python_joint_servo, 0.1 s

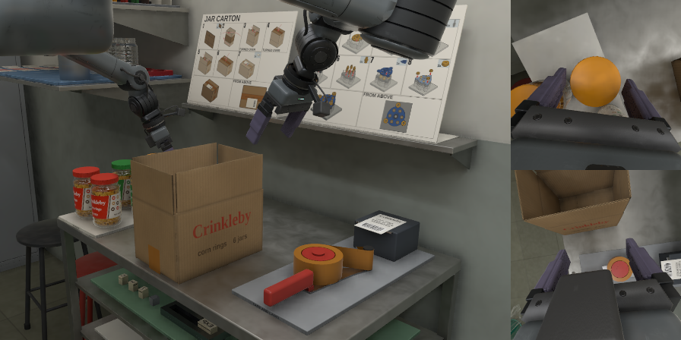R joints 61 51 -67 110 -68 0 58, 455 -128 330, 5 53 -85, 100 -10 0, 94. L joints 62 42 -87 48 -43 8 -121, 639 388 144, 34 -25 -91, -58 -81 0, 91. Torso joints 662. Base. Camera -354 -756 525, 74 62 -26, 64 -77 1
right.servo_j([1.073, 0.893, -1.170, 1.921, -1.191, 0.003, 1.006])
right.gripper.move(0.094)
left.servo_j([1.083, 0.729, -1.510, 0.839, -0.756, 0.143, -2.103])
left.gripper.move(0.091)
torso.move(0.662)
base.move(0.000, 0.000, 0.000)

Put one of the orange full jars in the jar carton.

left.servo_j([1.083, 0.729, -1.510, 0.837, -0.755, 0.144, -2.105])
left.gripper.move(0.067)
